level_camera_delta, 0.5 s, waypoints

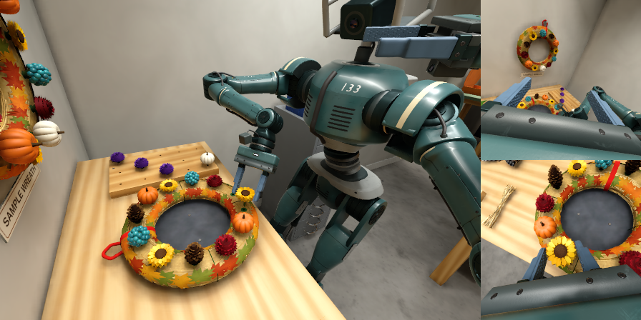R 34 382 465, -28 81 -52, -88 0 47, 54. L 199 2 356, -95 7 30, 29 -12 95, 110. Base. Camera 473, 3 51 86, 100 -5 0

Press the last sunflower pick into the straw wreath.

R499532500500500500490 B500500500
